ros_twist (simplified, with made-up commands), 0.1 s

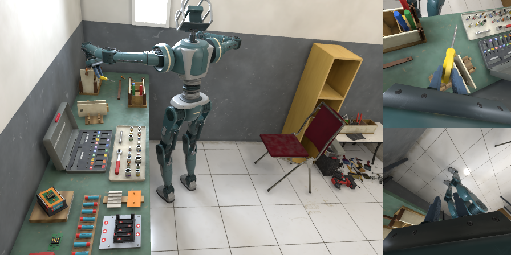R 337 -326 273, -19 18 -96, -82 -57 6, 31. L 387 501 256, -48 -17 -86, -50 86 10, 22. Base. Camera -1429 1191 1143, 62 -55 -56, -60 -79 11

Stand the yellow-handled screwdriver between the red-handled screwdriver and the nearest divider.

right_twist: {linear: {x: 0.000, y: 0.000, z: 0.000}, angular: {x: 0.00, y: 0.00, z: 0.00}}
right_gripper: {position: 0.031}
left_twist: {linear: {x: -0.011, y: -0.050, z: 0.015}, angular: {x: 0.21, y: -0.04, z: 0.18}}
left_gripper: {position: 0.000}
cmd_vel: {linear: {x: 0.000, y: 0.000}, angular: {z: 0.00}}
